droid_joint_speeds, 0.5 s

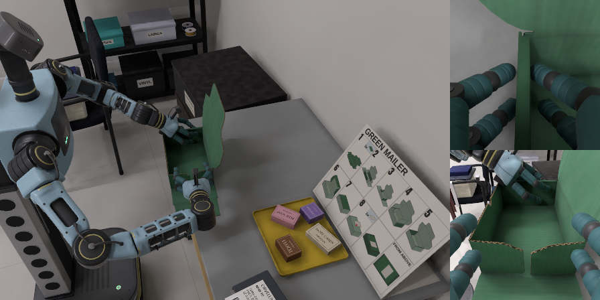R joints 36 52 -39 81 139 -74 2, 497 -166 897, 0 98 -18, 100 0 0, 79, tips 19 -48 131, 19 47 131, -19 52 130, -19 -49 131. L joints 33 36 -56 119 1 -78 151, 541 114 827, 80 -1 -60, -3 -100 -2, 10, tips 18 11 132, 19 -16 131, -19 -11 132, -19 20 131. Torso joints 605. Base. Camera 406 -1099 1815, 16 73 -66, 97 -23 -2

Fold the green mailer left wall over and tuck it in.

[-0.01, 0.01, 0.01, 0.00, 0.00, -0.01, -0.01, 0.29, 0.000, 0.000, 0.000, 0.000, 0.000, 0.000, 0.000, -0.003, 0.001, 0.000, 0.000, 0.000, -0.01, 0.01, 0.00, 0.00, -0.01, 0.02, 0.01, 1.00, 0.000, -0.042, -0.025, 0.000, 0.058, -0.039, 0.000, 0.057, -0.045, 0.000, -0.055, -0.034, 0.000, 0.000, 0.000, 0.000]
